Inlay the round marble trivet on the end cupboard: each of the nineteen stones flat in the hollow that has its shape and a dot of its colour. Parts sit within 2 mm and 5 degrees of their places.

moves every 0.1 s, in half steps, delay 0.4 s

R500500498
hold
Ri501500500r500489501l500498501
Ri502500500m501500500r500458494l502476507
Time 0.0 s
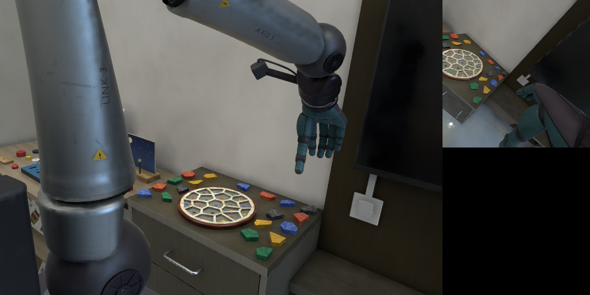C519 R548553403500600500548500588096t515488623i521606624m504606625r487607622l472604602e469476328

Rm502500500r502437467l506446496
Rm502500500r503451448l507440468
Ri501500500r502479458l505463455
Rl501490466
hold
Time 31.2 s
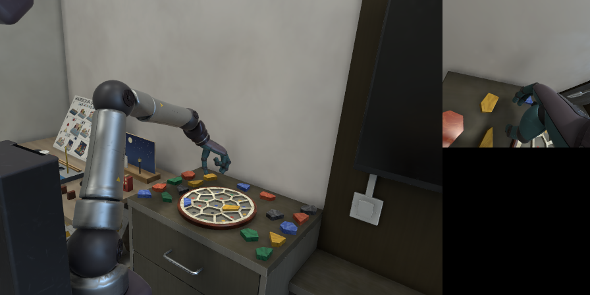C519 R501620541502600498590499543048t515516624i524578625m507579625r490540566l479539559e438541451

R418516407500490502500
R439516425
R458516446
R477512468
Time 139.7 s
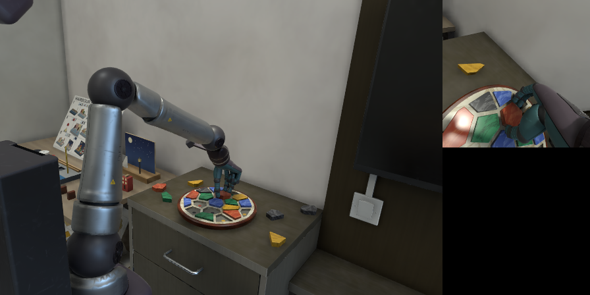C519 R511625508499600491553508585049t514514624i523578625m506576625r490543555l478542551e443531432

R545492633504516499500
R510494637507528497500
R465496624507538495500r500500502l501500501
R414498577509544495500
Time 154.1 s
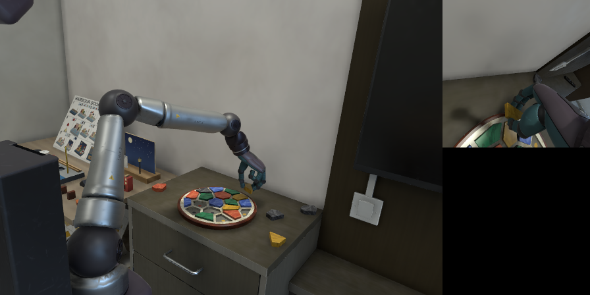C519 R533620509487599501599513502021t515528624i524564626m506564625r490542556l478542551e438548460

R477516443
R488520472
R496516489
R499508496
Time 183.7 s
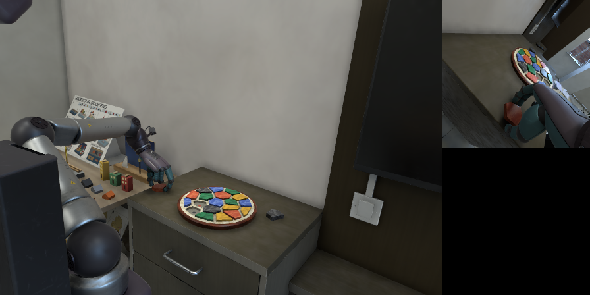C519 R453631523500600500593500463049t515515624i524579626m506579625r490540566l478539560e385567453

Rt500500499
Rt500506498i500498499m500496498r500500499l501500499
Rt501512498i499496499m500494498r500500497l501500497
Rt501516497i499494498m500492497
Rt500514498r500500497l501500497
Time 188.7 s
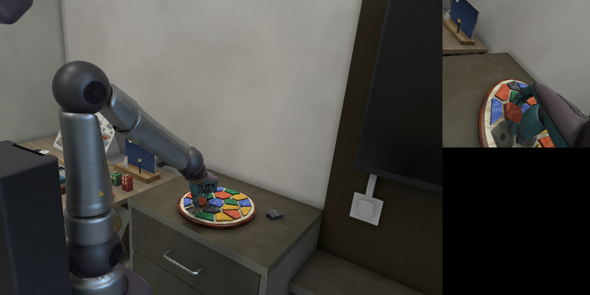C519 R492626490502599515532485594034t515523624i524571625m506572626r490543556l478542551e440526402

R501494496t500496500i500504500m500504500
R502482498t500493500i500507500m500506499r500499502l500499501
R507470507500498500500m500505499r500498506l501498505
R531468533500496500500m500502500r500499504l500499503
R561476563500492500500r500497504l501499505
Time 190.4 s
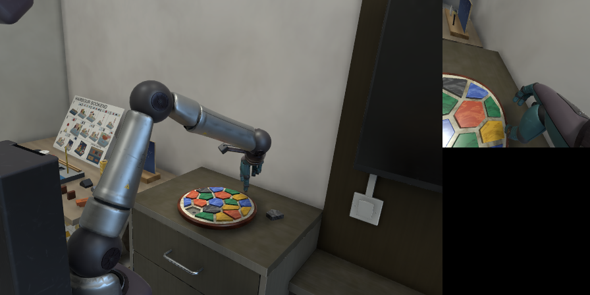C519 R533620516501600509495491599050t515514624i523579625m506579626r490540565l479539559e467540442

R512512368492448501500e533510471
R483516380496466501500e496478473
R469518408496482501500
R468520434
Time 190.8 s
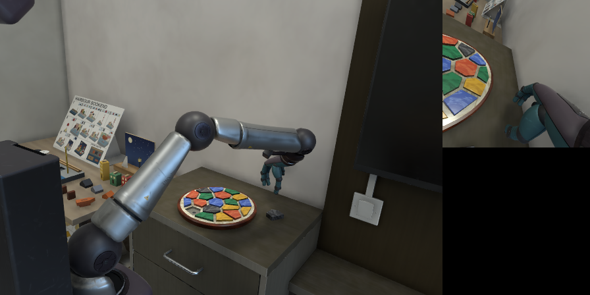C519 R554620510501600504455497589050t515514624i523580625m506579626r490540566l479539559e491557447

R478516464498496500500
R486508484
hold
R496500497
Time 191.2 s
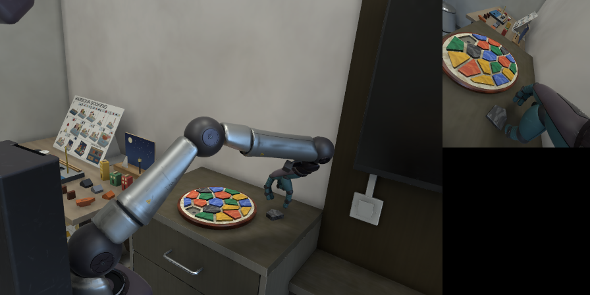C519 R555623490500600501435500576050t515514624i523579625m506579626r490540566l479539559e494557442

hold
hold
hold
hold
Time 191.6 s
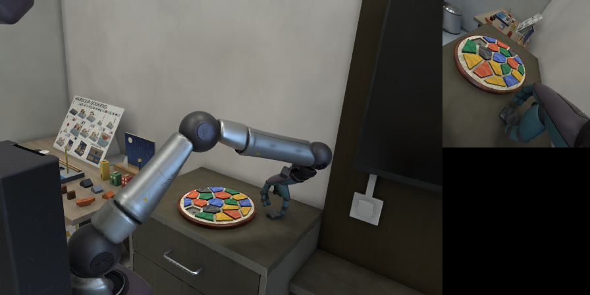C519 R552625486500600500434500575050t515514624i523579625m506579626r490540566l479539559e492554441

R498498500
hold
hold
R496512499
R496526499
R498532500
R500526500
R498516498
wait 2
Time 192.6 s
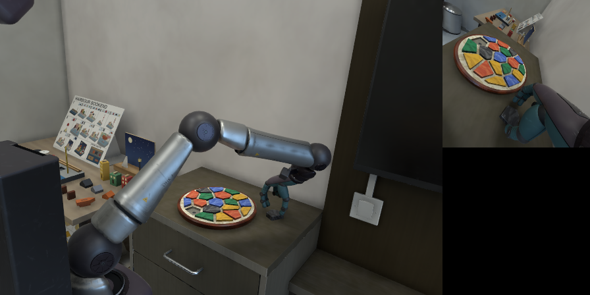C519 R552627486500600500434500575050t515514624i523579625m506579626r490540566l479539559e492554441

hold
Rt500506500i500495500m500494499
Rt500502500i500499500m500499499
Rt500507499i500497500m500497499r500500499l500500499
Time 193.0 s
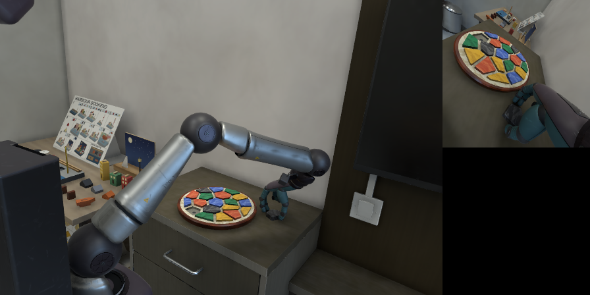C519 R552631486500600500434500575050t515514624i523579625m506579626r490540566l479539559e493555441

Rt500504500i500496500m500496500r500500501l500499500
Rm500496500
Rt500502501i500496501m500496501r500500501l500500501
Rt500503500i500496500m500501500
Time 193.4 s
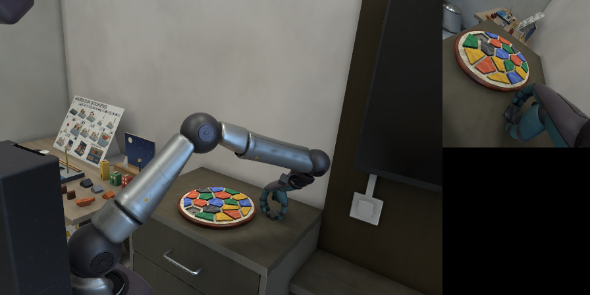C519 R552631486500600500434500575045t515518624i523577625m506577625r490540566l479539559e493555441

Rt499500500i501500500m501500500
Rt500505499i500499499m500498499r500500499l500500499
Rt500507498i500498499m500496499r500500497l501500497
Rt500505499
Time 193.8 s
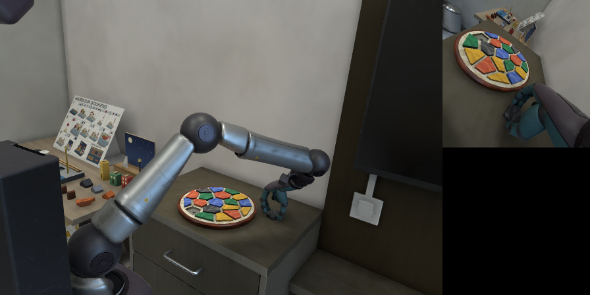C519 R552631486500600500434500575037t515521624i523572626m506573625r490540567l479539560e493555441

Rt500506499i500497500m500496499r500500497l501500497e509496483
Rt500507499m500495499r500500497e516494466
Rt500509498i499496499r500500497l500500498e522492451
Rm500495499r500500497l500500498e525494445
Rt500510498r500500497l500501498e527496444
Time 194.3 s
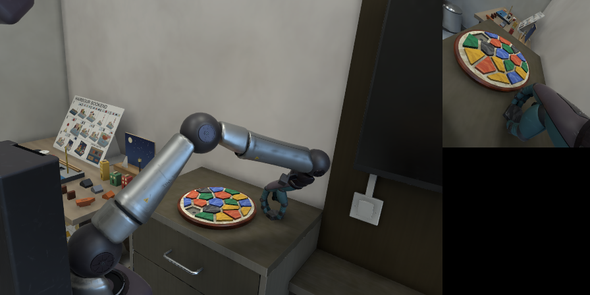C519 R552631486500600500434500575035t515523624i524571625m506573625r490540564l479539558e493555441

Ri500496500m500494499l500501498e527498444
Rr500501498l500501498e529502446
Rl500501498e529506446
Rt501510498i500495499r499501498e529510446
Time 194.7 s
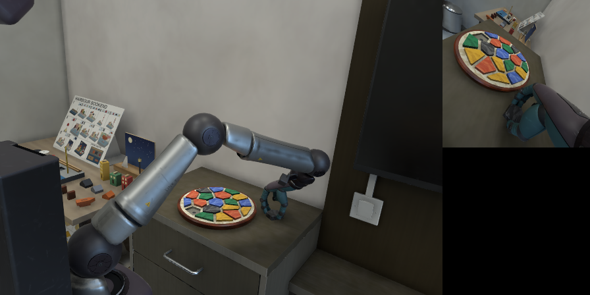C519 R552631486500600500434500575034t515523624i523570625m506573625r491540561l479539555e495554435

Rt501511498r499501499l500501499e531514446
Re531516448
Rm500493498r500502499e531520448
Rt501512498i499495499e532524451
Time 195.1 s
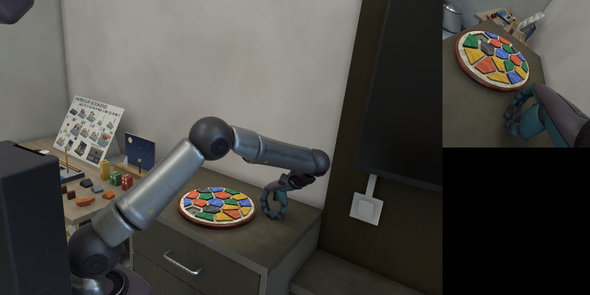C519 R552631486500600500434500575034t515523624i524570625m506572625r491540558l479541552e500554426

Re532528451
R498498500e532532451
R498492500t501513497e527528460
R498482500
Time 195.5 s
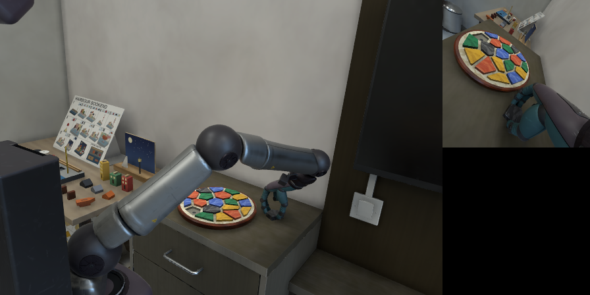C519 R552631486500600500434500575033t515523624i524570625m506572625r490542557l478542551e505556417

R506470511502502500500
R519462533
R530458566502510500500
R532456601502524498500
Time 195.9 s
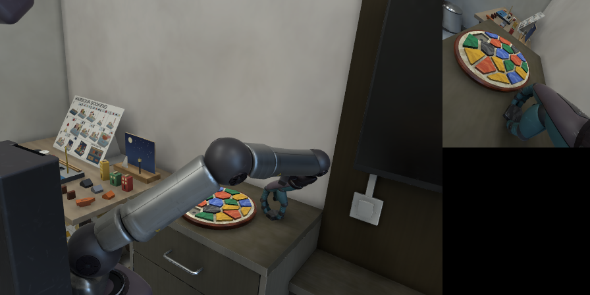C519 R552631486500600500434500575033t515523624i524570625m507572625r490543556l478542551e510560409

R517462616504542499500
R490470620507560497500
R457482600508572499500
R425488575510580500500
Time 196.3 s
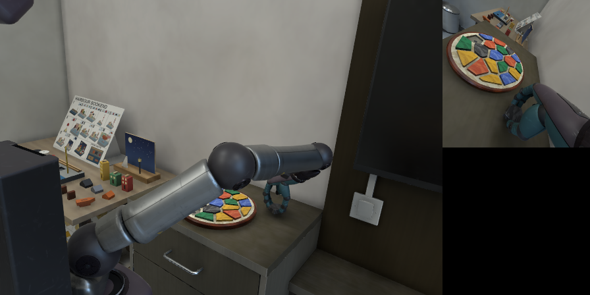C519 R554625490500600500435499576033t515523624i524570625m507572625r490543556l478542551e511563412

R398494542512584500500
R375496510512584500500
R362500479512582502500
R355502456512576502500
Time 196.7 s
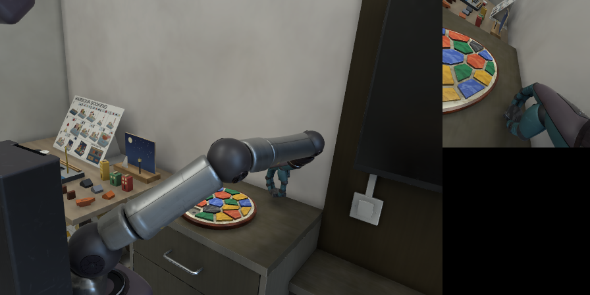C519 R555621509501600503459498591033t515523624i524570625m507572625r490543556l478542551e509562420

R356502440512568504500
R358502428510560504500
R363500419508552503500
R366500413506546503500
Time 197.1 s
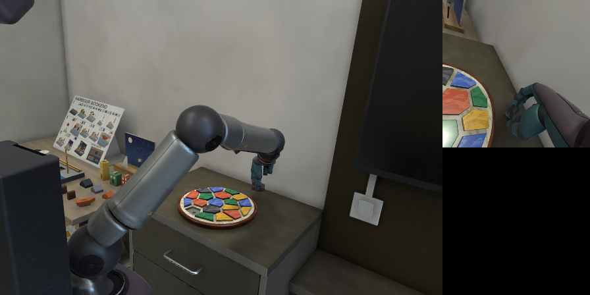C519 R537620514502600508504492600033t515523624i524570625m507572625r490543556l478542551e490542414

R374500406506538503500
R380500401503532505500
R397500402504524503500
R415502411502514502500
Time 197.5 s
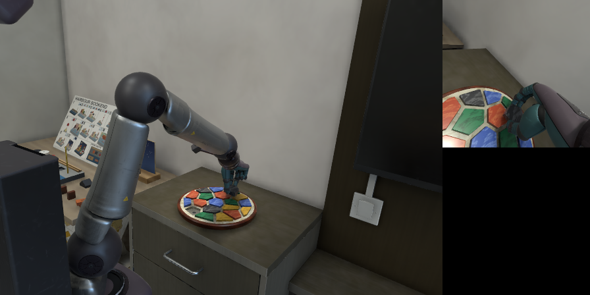C519 R514620505504599513539487591033t515523624i524570625m507572625r490543556l478542551e462529408

R440508433500506502500
R466516460
R487518482498500502500
hold
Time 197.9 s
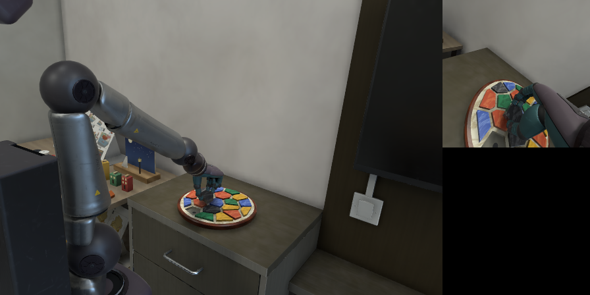C519 R494620490505599515557485581033t515523624i524570625m507572625r490543556l478542551e431526400

R500506498
hold
hold
hold
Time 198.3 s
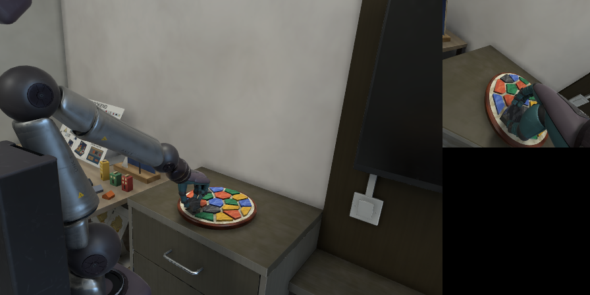C519 R486622481505599515559485579033t515523624i524570625m507572625r490543556l478542551e420528394

hold
hold
R504500501
hold
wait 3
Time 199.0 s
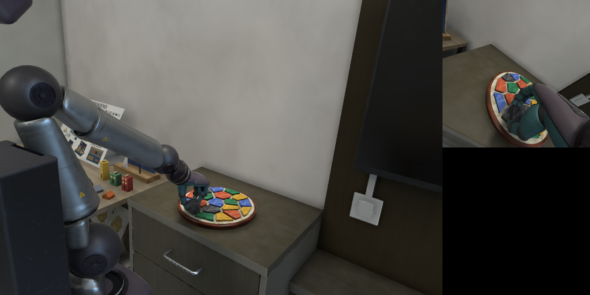C519 R486623481505599515559485579033t515523624i524570625m507572625r490543556l478542551e421528395

R501504496500496498500
R501510494498492498500
R501514494
R501512494
R501508494
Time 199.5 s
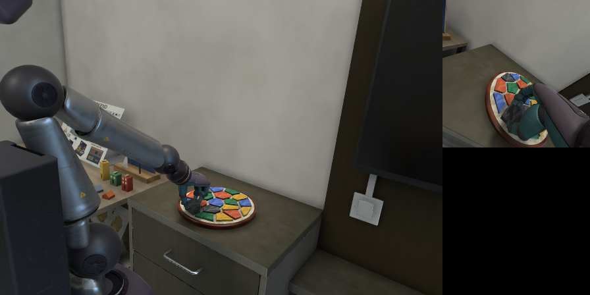C519 R487623481505599515559485579033t515523624i524570625m507572625r490543556l478542551e421528395

R501504492
R501504492498500500500
R502502490496500501500
Rt499511498i499493498m499492498
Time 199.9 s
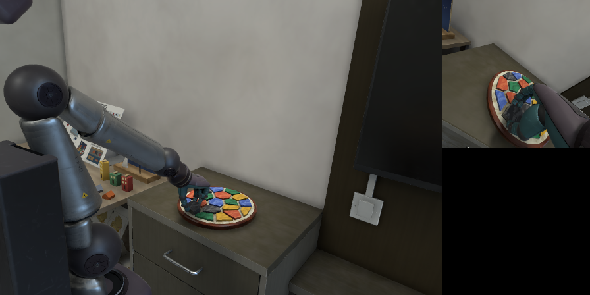C519 R487625481506599514556485581033t515523624i524570625m507572625r490543556l478542551e424528394

hold
hold
hold
R500496498
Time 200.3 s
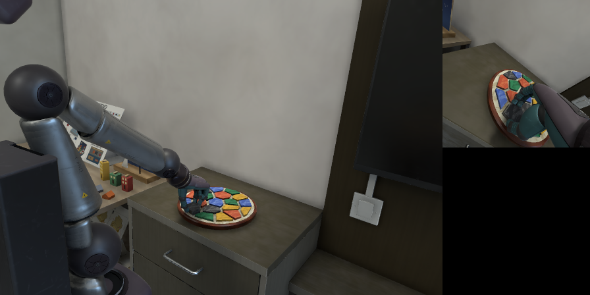C519 R487625480506599513556486581033t517524624i524571625m507573625r490543556l478542551e424528394

R500490500
R499486504502500498500
R499486508504500499500
hold
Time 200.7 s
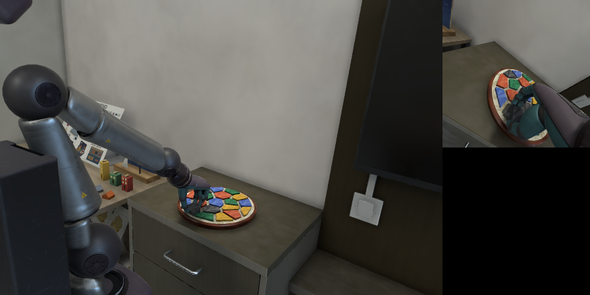C519 R487625479505599512556487582033t516523624i523570625m506572625r490543556l478542551e423528394

R501494504
hold
hold
hold
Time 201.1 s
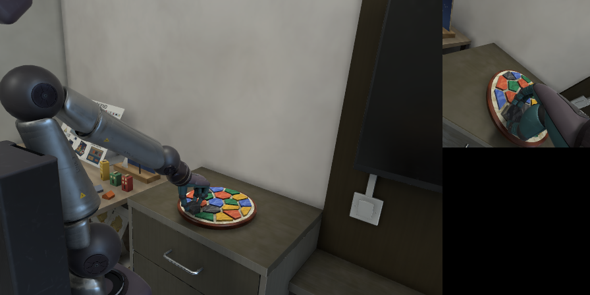C519 R487624480506599513556486581033t515523624i523570625m506572625r490543556l478542551e422528394

R500506500496498497500
R500510502494498497500
R500512502
R500510500496500497500
R501508496
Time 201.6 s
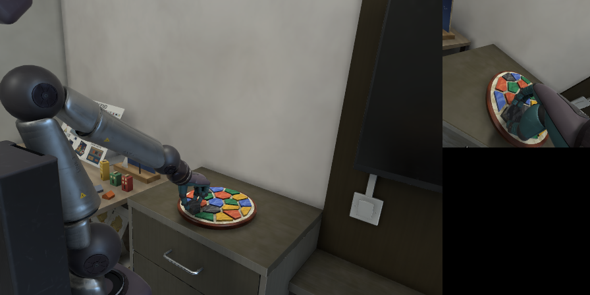C519 R487623481506599514556486581033t515523624i523570625m506572625r490543556l478542551e422528394

R499504494
R500504490t499513497i500495499
R500502490
hold
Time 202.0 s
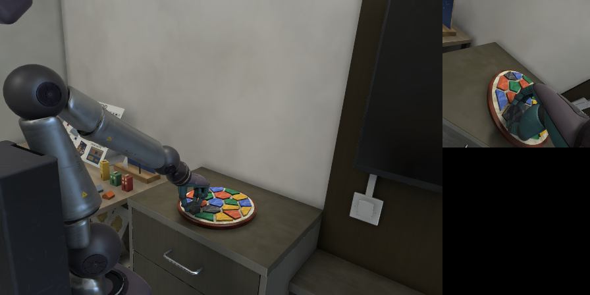C519 R487625481507599511555487582033t515523624i523570625m506572625r490543556l478542551e423528395

R501502494
hold
hold
hold
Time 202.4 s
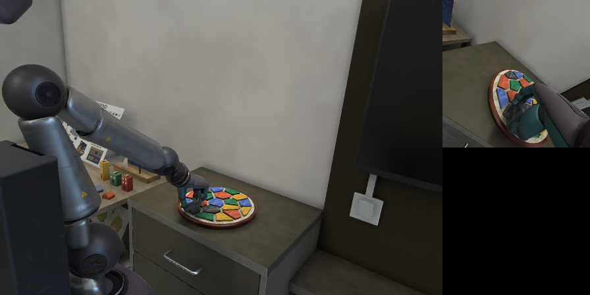C519 R486625480508599511555487582033t515524624i524571625m506572625r490543556l478542551e422528395

R500496498
R502490498502500502500e489502502
R506486503502500514500e507498505
R511484508504498527500e529494511
R509488508502498527500
R507492505
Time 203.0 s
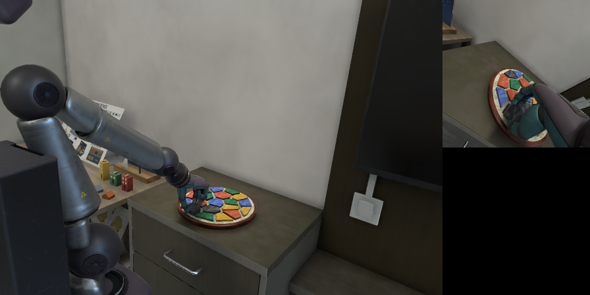C519 R486625480508599510555487582033t515524624i524570625m506573625r490543556l478542551e422528395

hold
hold
hold
R498506502505508497500
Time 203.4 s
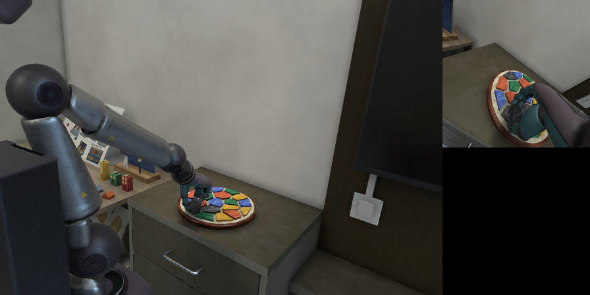C519 R487623480497599512556492583033t514523624i524570625m506572625r490543556l478542551e424527396

R497510504509514495500
R495512503509512495500
R498510502507508497500t501512498i499494499
R500508498
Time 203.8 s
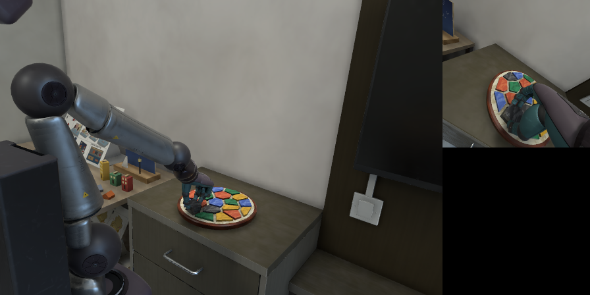C519 R487623481494599512556493583033t514523624i524570625m506572625r490543556l478542551e425527396

R501504494
R501502492498500500500
R499502492496500499500
R499502494
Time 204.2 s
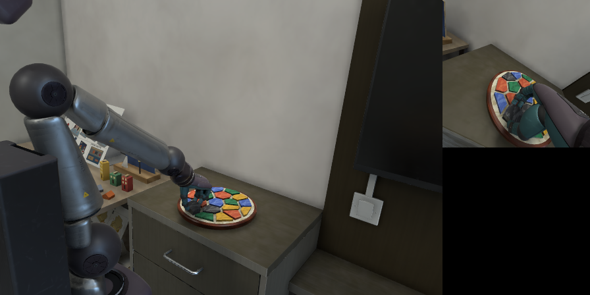C519 R487625482497599516561489579033t514523624i524570625m506572625r490543556l478542551e425527396

hold
hold
hold
Rt501506499i500497500m500496499
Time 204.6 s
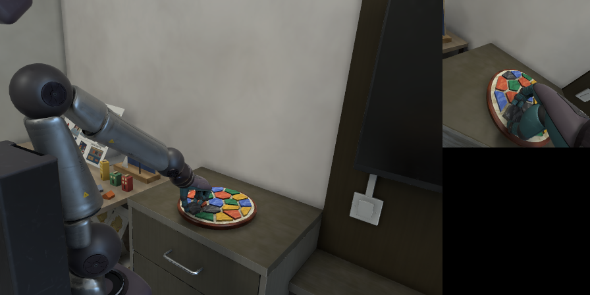C519 R487625481498599515561489578033t514523624i523570625m506572625r490543556l478542551e425527396

R501498496t500499500i500499500m500499500
R501496496t500498500i500502500m500502500
R500492498t500496500i500504500m500504500
R505478505t500489500i500510500m500510500r500499502l500499501
R515464519t500488500i500512500m500511500r500499504l500499504
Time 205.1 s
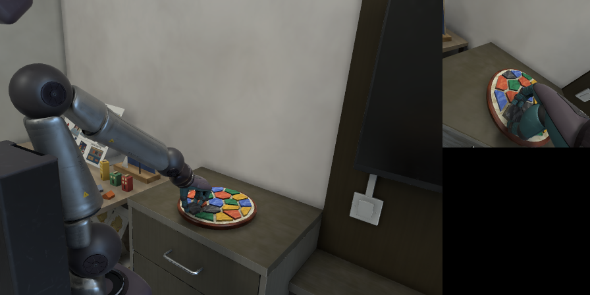C519 R487626481498599515561490579033t515523624i524570625m506573625r490543556l478542551e425527396

R539452549i500508500m500506500l500499503
R560446577r500499506l501499505
R579446600500502500500
R589444610500504500500t501500500r500499505l501499504
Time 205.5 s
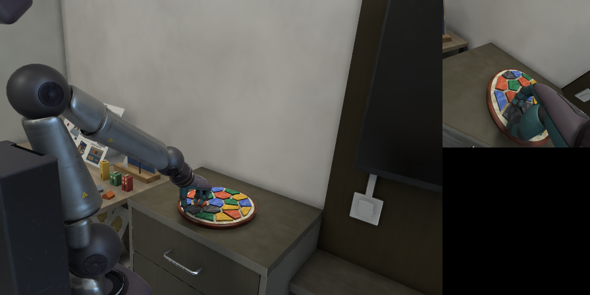C519 R487624481498599515561490579044t514518624i524576625m506578626r490542557l478541551e424528396

R595444615498506500500r500500502l500500502
R599444616498508500500r500500502
R601448614498510500500l500500501
R605450611498514500500
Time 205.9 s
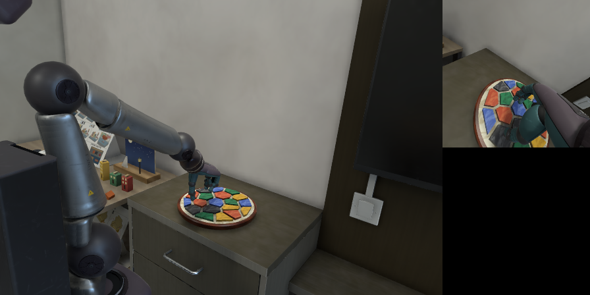C519 R494616491498599514561490579060t514509624i524583625m506584626r490541563l479540557e432526400

R608454609496516499500
R607460599494522499500
R589470551490530498500
R558482491486538500500
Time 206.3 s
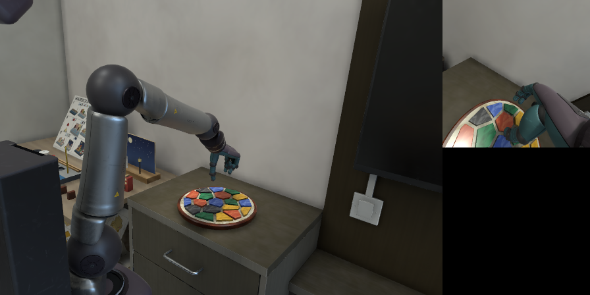C519 R510608510497599513564492577060t515509624i524583625m506584626r490540566l479539559e456527408

R510488429486538498500
R468492387490530498500
R437496364492522499500
R422498355494516499500
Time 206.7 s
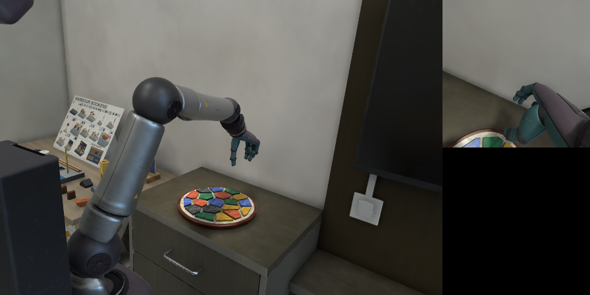C519 R527601526498600509572495569060t515509624i524583625m506584626r490540566l479539560e471534422

R414500356496512499500
R414500360496508499500
R416500371496506501500
R423500386
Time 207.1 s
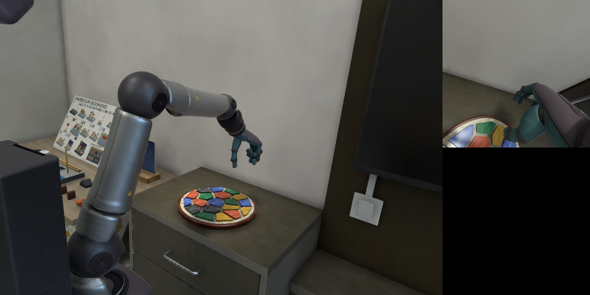C519 R526600511500600503583499555060t515509624i524583625m506584626r490540566l479539560e461530417

R436502408
R451502427e413514459
R469500454
hold
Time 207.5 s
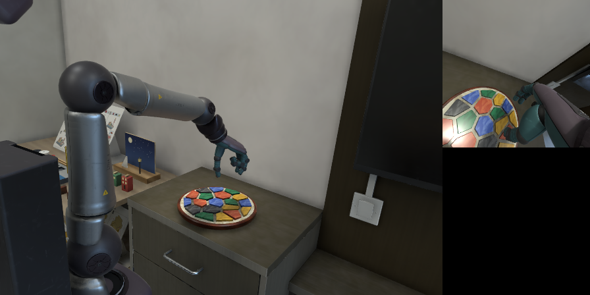C519 R512600489501600501587499550060t515509624i524583625m506584626r490540566l479539560e439526402

hold
hold
hold
hold
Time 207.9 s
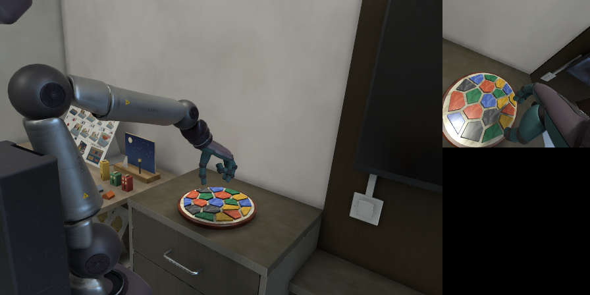C519 R503600476500600501587500549060t515509624i524583625m506584626r490540566l479539560e424528394

hold
hold
R500500498
hold
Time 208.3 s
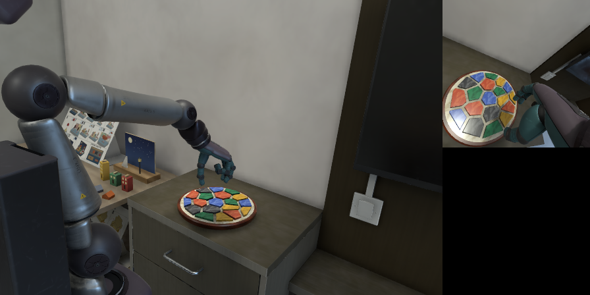C519 R502600475500600500587500550060t515509624i524583625m506584626r490540566l479539560e423528394

hold
hold
hold
hold
